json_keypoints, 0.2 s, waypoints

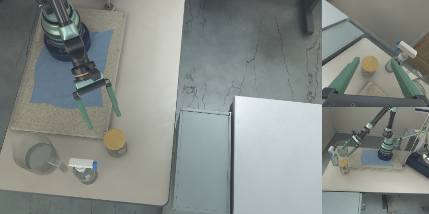R 226 -382 226, 39 -66 -65, -81 -58 10, 80. Camera 383 -712 1166, 1 38 -92, 99 9 5
{"arm": {"points": [179.2, -303.1, 303.0, 266.1, -353.0, 220.3, 185.5, -410.9, 230.7]}}

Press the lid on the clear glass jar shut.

{"done": true}
